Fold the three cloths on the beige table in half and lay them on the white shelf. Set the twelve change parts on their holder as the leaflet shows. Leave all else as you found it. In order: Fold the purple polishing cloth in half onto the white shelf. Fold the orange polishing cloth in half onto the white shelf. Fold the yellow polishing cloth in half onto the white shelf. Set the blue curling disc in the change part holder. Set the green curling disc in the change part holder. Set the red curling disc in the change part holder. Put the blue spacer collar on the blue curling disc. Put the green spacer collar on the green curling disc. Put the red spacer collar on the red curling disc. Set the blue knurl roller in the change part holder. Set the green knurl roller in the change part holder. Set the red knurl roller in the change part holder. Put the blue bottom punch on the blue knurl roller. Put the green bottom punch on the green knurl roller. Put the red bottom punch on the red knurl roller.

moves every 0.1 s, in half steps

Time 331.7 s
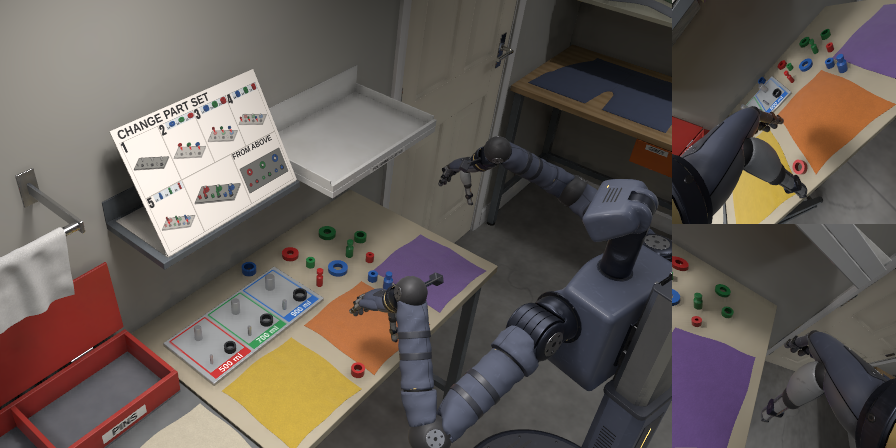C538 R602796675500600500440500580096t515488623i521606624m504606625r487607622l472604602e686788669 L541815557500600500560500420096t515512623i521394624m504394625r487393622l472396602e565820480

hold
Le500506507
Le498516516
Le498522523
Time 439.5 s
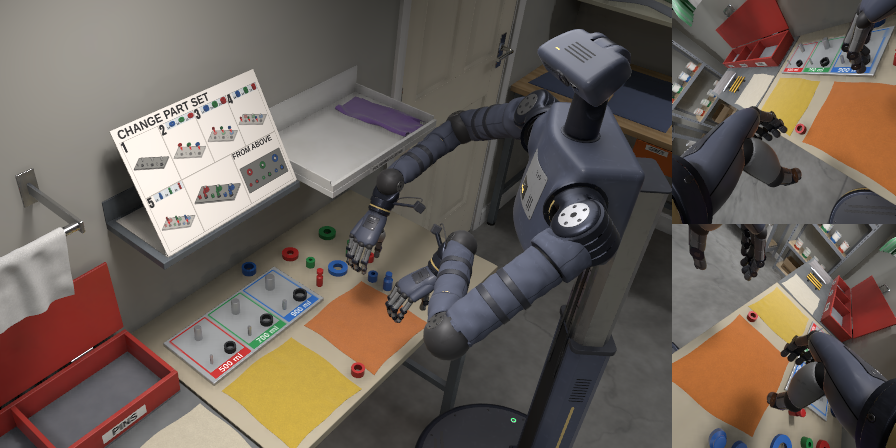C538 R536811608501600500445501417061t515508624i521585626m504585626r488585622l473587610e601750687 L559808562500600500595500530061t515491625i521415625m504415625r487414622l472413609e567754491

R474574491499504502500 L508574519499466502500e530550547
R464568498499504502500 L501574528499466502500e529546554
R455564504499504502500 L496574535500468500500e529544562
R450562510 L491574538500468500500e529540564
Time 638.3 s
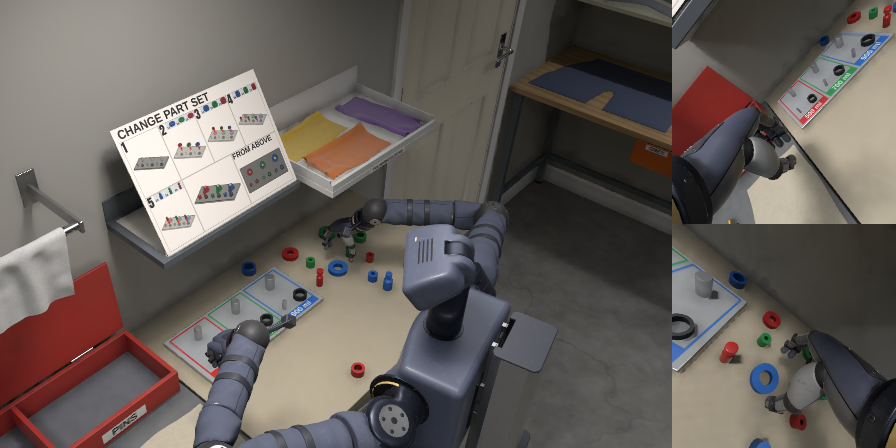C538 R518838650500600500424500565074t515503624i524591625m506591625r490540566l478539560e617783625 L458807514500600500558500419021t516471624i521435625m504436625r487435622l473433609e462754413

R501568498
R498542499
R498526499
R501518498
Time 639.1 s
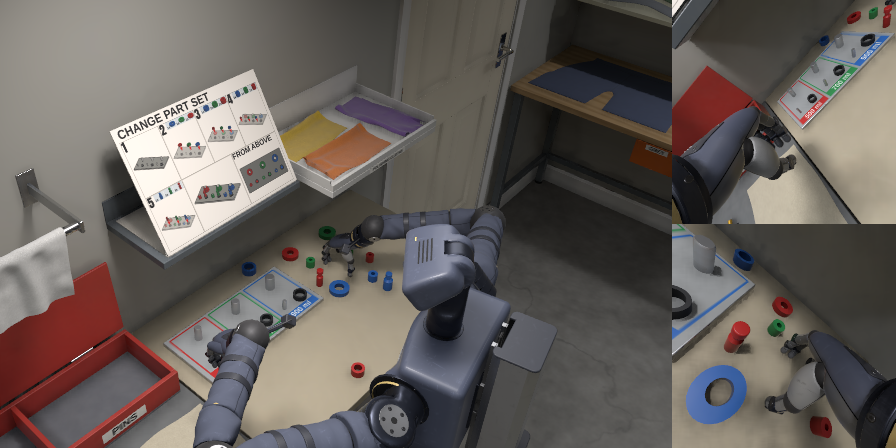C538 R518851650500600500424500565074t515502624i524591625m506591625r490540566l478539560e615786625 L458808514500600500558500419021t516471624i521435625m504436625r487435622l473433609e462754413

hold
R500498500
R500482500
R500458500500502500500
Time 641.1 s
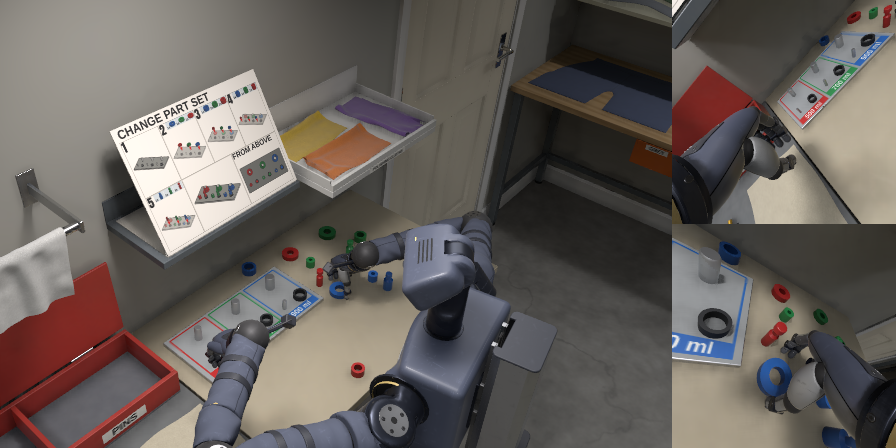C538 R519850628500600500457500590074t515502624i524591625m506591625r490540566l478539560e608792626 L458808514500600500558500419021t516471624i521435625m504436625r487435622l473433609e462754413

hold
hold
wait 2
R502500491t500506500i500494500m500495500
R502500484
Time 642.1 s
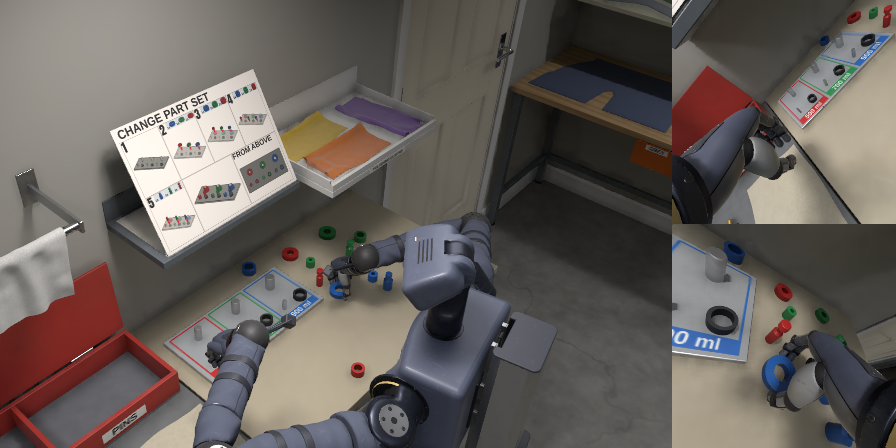C538 R519851625500600500457500590057t516511624i524582625m506583625r490540566l478539560e607793626 L458808514500600500558500419021t516471624i521435625m504436625r487435622l473433609e462754413

Rt499500500i500501500m500495500
Ri499500500m501500500
Rt501512499i499494500m500495499r500500498l500501499
Rt502525497i499487499m500490498r500500497l501500497
Rt503533493i499484498m500485496r500500497l501501497
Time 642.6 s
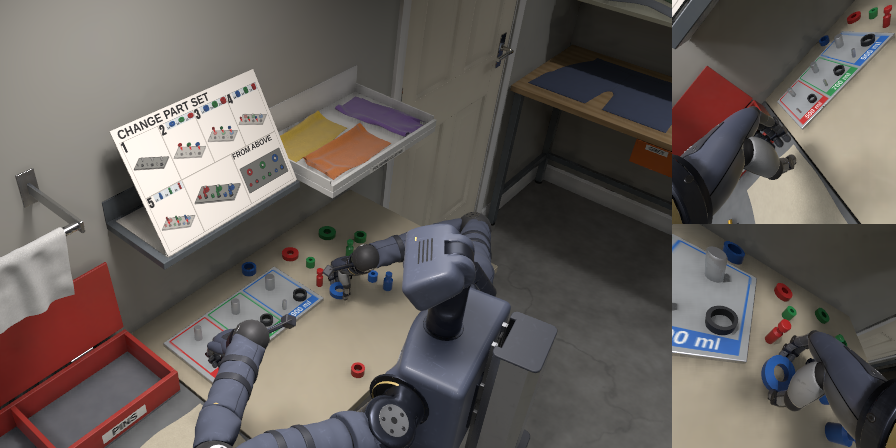C538 R519851625500600500457500590052t515513624i524580625m506580625r490540564l479539558e607793626 L458808514500600500558500419021t516471624i521435625m504436625r487435622l473433609e462754413

Rr500500497
Rt503533492i498482497m500484496r500500497l501500498
Rr500500497l500500498
Rr500500497l500500498
hold
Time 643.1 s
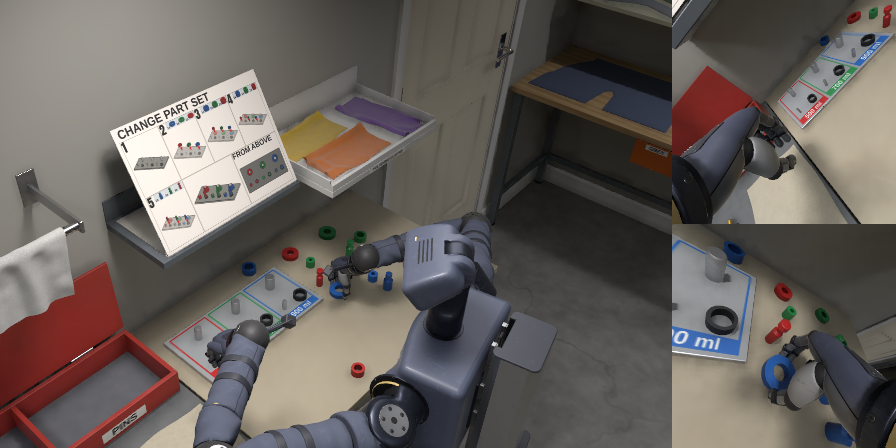C538 R519851625500600500457500590051t515514624i524580625m506580625r490540560l479540554e607793626 L458808514500600500558500419021t516471624i521435625m504436625r487435622l473433609e462754413

Rr500501497l500501498
hold
hold
R500484500r499501498l500501498
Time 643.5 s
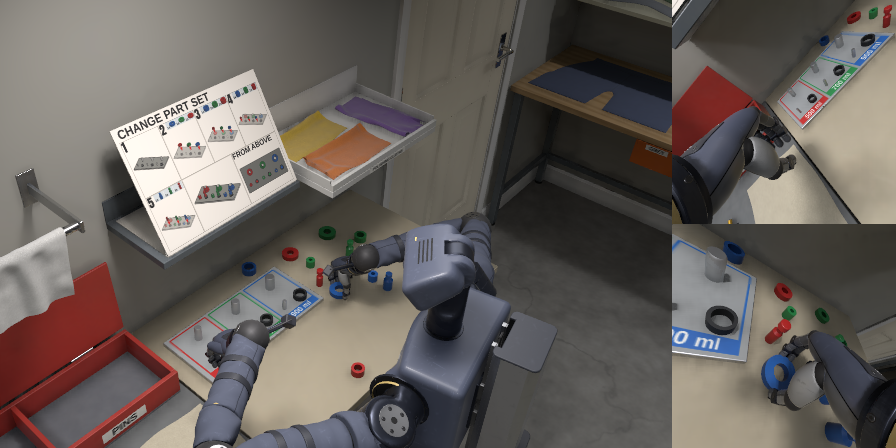C538 R519850625500600500457500590051t516514624i524580625m506580625r490541558l479541552e607793626 L458808514500600500558500419021t516471624i521435625m504436625r487435622l473433609e462754413

R500466500
R500454500
R498448499r500502499
R489440494498492499500
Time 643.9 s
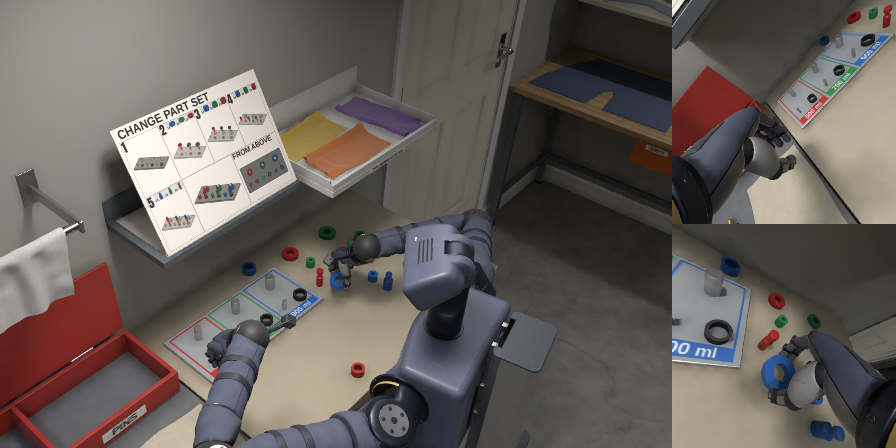C538 R518840625500600500456500590051t516514624i524580625m506580625r490542556l478542551e608790626 L458808514500600500558500419021t516471624i521435625m504436625r487435622l473433609e462754413

R473436490498484499500
R449452484500476500500
R429476482500472500500
R416490489500474500500
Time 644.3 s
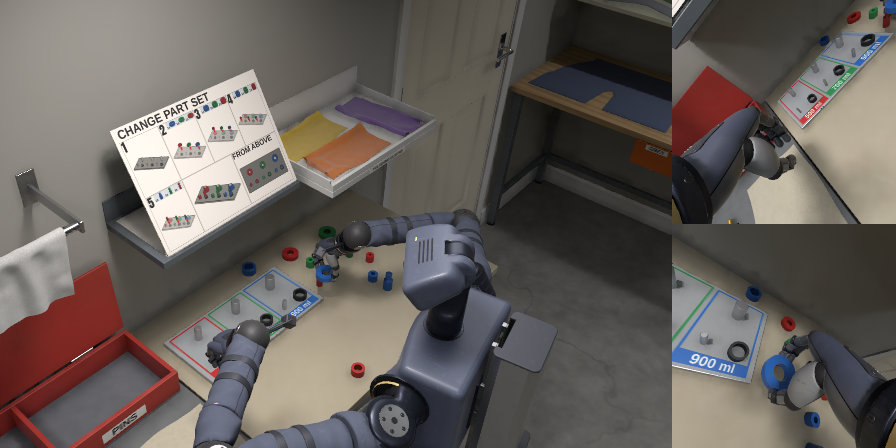C538 R506831622500600500440501580051t516514624i524580625m506580625r490543556l478542551e600792628 L458808514500600500558500419021t516471624i521435625m504436625r487435622l473433609e462754413

R413496500500476500500
R414500505502476501500e431514498
R414500508502478501500e432508497
R413498510500478503500
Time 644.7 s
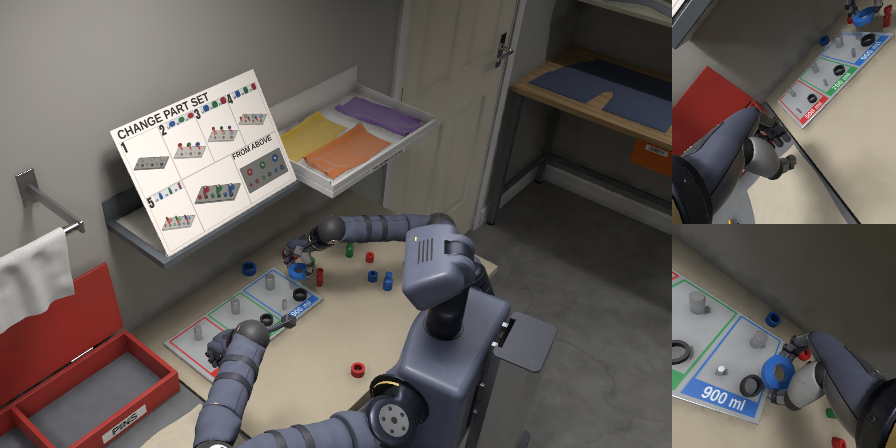C538 R487831623501600500427501569051t516514624i524580625m506580625r490543556l478542551e584795627 L458807514500600500558500419021t516471624i521435625m504436625r487435622l473433609e462754413

R413500510499478502500
R413508510500482500500
R420514507502484501500
R452516504
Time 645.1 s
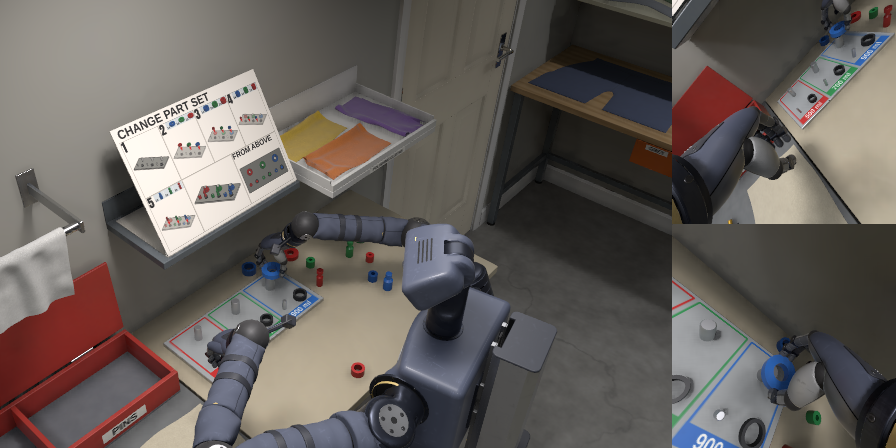C538 R469833625501600500418501558051t516514624i524580625m506580625r490543556l478542551e568798624 L457808514500600500558500419021t516471624i521435625m504436625r487435622l473433609e462754413

R486518502
R502514501
R503508502
R502504501
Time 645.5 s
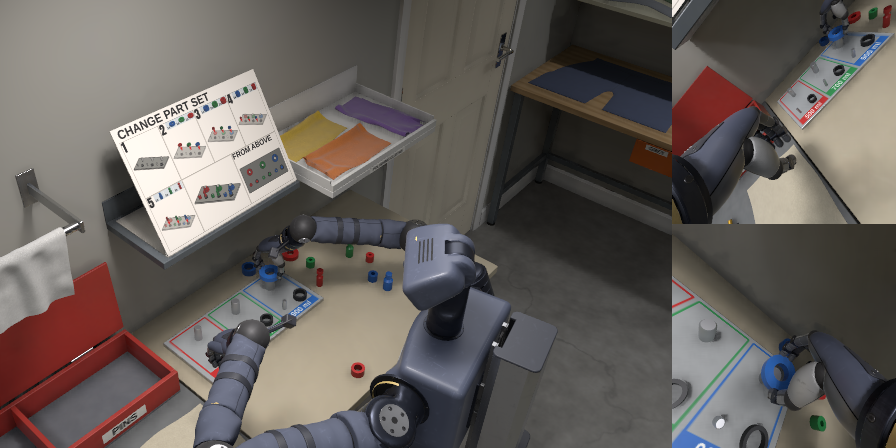C538 R468836625500600500418500558051t516514624i524580625m506580625r490543556l478542551e567799624 L458807514500600500558500419021t516471624i521435625m504436625r487435622l473433609e462754413

hold
hold
hold
R500502500
R500506500
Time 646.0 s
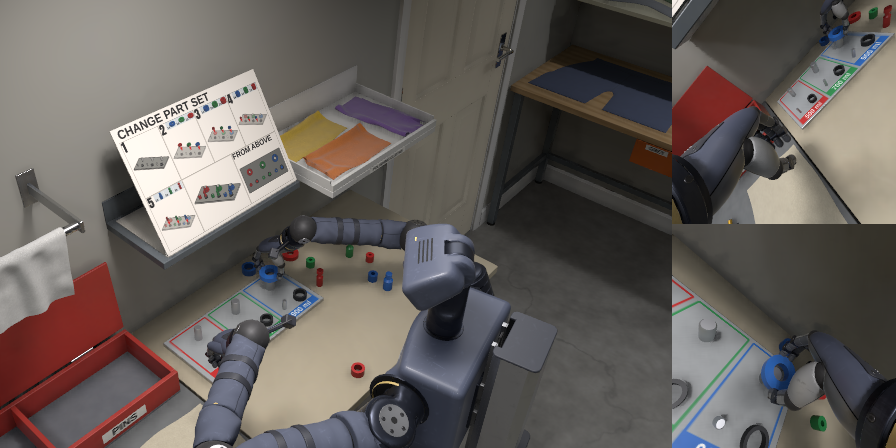C538 R468836625500600500419500558051t516514624i524580625m506580625r490543556l478542551e568799624 L458808514500600500558500419021t516471624i521435625m504436625r487435622l473433609e462754413

R500508500
R500508500
R500508500
R501508498
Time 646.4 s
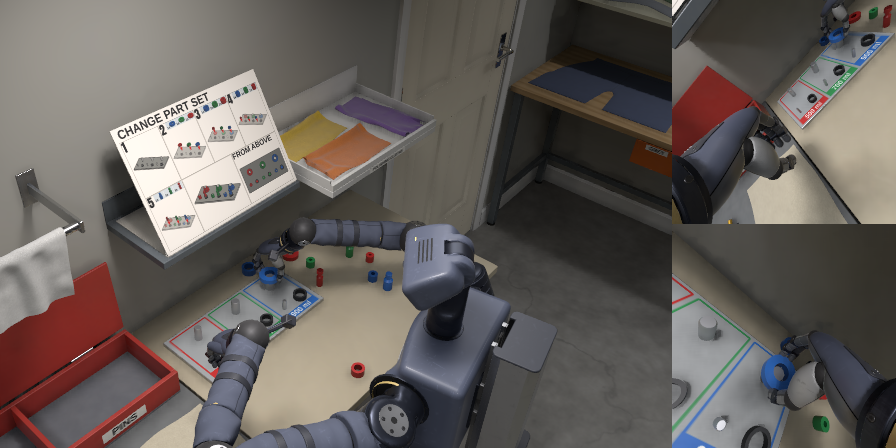C538 R468838625500600500419500558051t516514624i524580625m506580625r490543556l478542551e568800623 L458808514500600500558500419021t516471624i521435625m504436625r487435622l473433609e462754413

R501514498
R500520500
R500524500
R500524500
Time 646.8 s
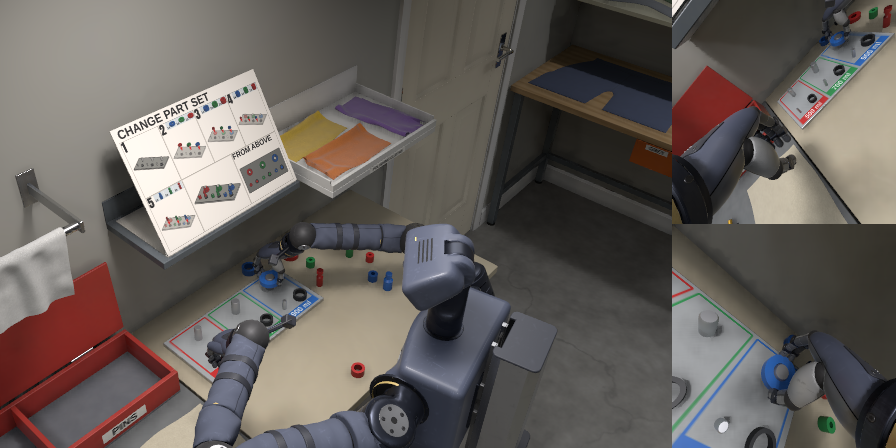C538 R468842625500600500419500558051t516514624i524580625m506580625r490543556l478542551e568802623 L458808514500600500558500419021t516471624i521435625m504436625r487435622l473433609e462754413

R500524500
R500522500
R500516500e502500501
R500512500
